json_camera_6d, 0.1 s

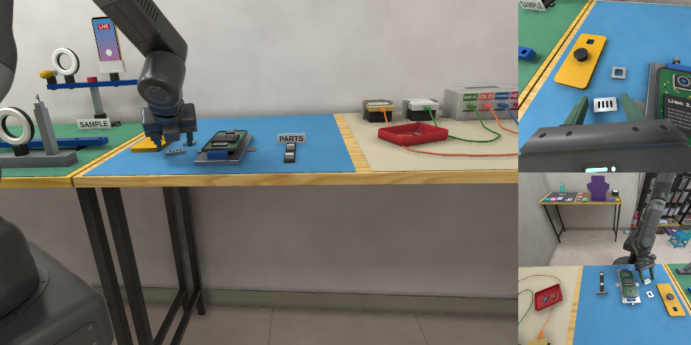R -205 -72 834, -12 43 89, 97 -13 19, 61. Camera 1100, -6 -94 -35
{"arm": {"position": [-0.205, -0.072, 0.834], "rotation": [-0.203, -0.891, 0.407, 0.972, -0.134, 0.191], "gripper": 0.061}}

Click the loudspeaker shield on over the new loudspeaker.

{"arm": {"position": [-0.205, -0.062, 0.838], "rotation": [-0.202, -0.891, 0.406, 0.972, -0.133, 0.192], "gripper": 0.061}}
